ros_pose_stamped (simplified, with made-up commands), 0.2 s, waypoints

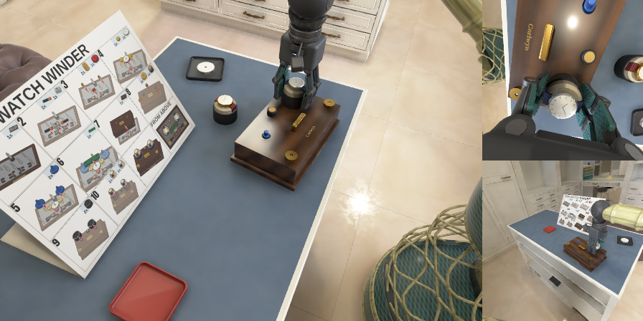R 655 -178 89, 0 1 -100, 87 -50 -1, 57. Base. Camera 768 517 653, 0 -65 -76, -100 -4 3
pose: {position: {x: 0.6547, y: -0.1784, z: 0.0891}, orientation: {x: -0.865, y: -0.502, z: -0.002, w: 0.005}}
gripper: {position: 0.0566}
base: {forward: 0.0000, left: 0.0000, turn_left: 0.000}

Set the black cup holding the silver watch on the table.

pose: {position: {x: 0.6549, y: -0.1789, z: 0.0928}, orientation: {x: -0.865, y: -0.502, z: -0.002, w: 0.005}}
gripper: {position: 0.0438}
